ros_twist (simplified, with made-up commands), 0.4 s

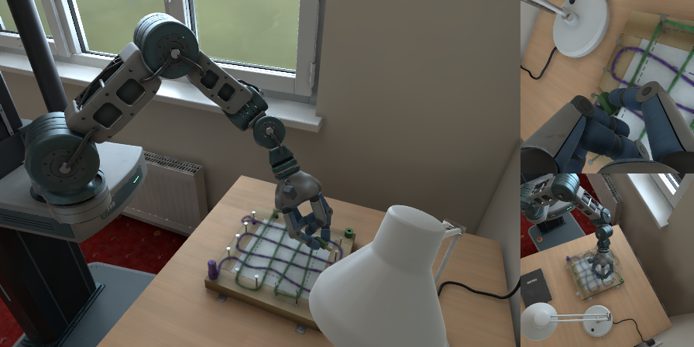R 655 37 92, 54 -35 -77, -64 42 -64, 0, tips 0 21 128, 16 0 157, 0 -19 96, -15 0 156. Base. Camera 670 -543 665, -21 79 -57, 97 25 0

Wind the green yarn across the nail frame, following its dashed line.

twist: {linear: {x: -0.011, y: 0.144, z: -0.002}, angular: {x: 0.00, y: 0.00, z: 0.29}}
gripper: {position: 0.000}
thumb: {thumb_x: 0.000, thumb_y: 0.000, thumb_z: 0.000}
index: {index_x: 0.000, index_y: 0.000, index_z: 0.000}
middle: {middle_x: 0.000, middle_y: 0.000, middle_z: 0.000}
ring: {ring_x: 0.000, ring_y: 0.000, ring_z: 0.000}
cmd_vel: {linear: {x: 0.000, y: 0.000}, angular: {z: 0.000}}
